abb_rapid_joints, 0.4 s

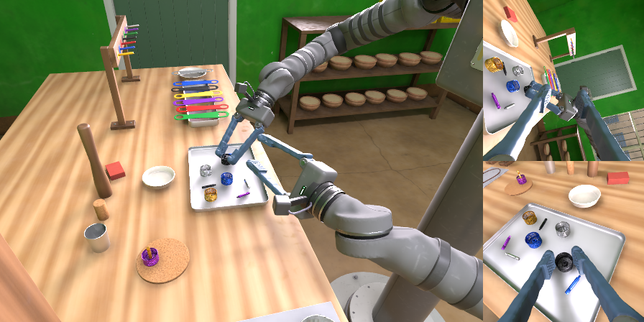R joints 11 60 -31 111 -140 38 -2, 563 -296 827, 69 38 -62, 48 -87 0, 29. L joints 28 20 -48 95 -84 31 -12, 538 -127 944, 30 -95 0, -42 -14 90, 43. Camera 747 346 1308, -27 -76 -60, -95 32 2
T_ROB_R: MoveAbsJ [10.6,60.4,-31.1,110.9,-139.9,38.3,-1.7], vmax, fine, tool0;
T_ROB_R: g_MoveTo 28.6;
T_ROB_L: MoveAbsJ [28.3,19.8,-48.1,95.0,-83.9,30.8,-11.7], vmax, fine, tool0;
T_ROB_L: g_MoveTo 43.0;

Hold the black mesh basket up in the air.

T_ROB_R: MoveAbsJ [14.6,60.4,-28.4,113.9,-138.4,51.0,7.2], vmax, fine, tool0;
T_ROB_R: g_MoveTo 24.8;
T_ROB_L: MoveAbsJ [29.0,18.5,-48.7,93.7,-84.3,30.4,-11.4], vmax, fine, tool0;
